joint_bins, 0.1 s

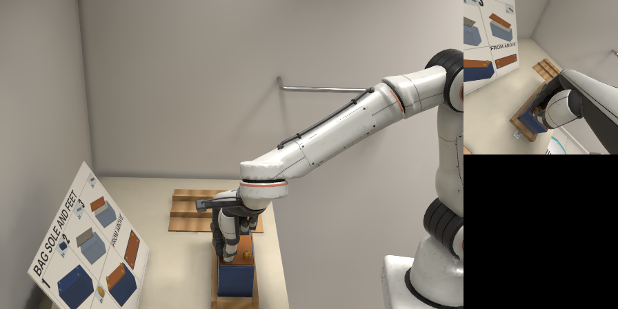R joints -27 10 109 -64 81 88, 566 103 140, 2 0 -100, 41 -91 0, 7, tips 21 52 176, 33 77 178, 9 83 178, -14 57 91, -30 56 82. Torso joints 435. Base. Camera 431 1058 862, 12 -89 -45, -99 -16 4

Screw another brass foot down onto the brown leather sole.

131 143 107 128 161 140 0 128 128 128 128 128 128 128 128 128 128 128 126 128 129 126 128 128 128 128
